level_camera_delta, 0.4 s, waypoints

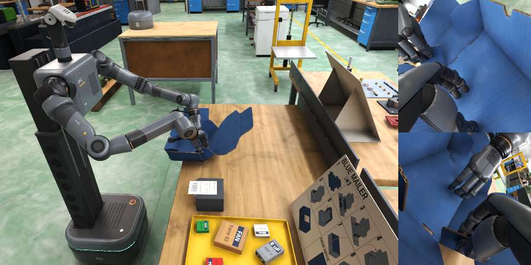R -14 766 1060, 37 93 -5, 12 1 99, 0, tips 16 37 124, 24 53 124, 6 53 124, -13 52 121. L -44 823 1238, 19 98 -3, -1 4 100, 50, tips 15 -16 123, 27 -83 125, 6 -82 124, -16 -84 121. Base. Camera 843, -2 53 85, 100 4 0

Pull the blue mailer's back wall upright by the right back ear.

R473516521493530492501t502513496i500498499m500497498r500497499 L500518504501500501503t502503500i500500500r500500500 B500500499
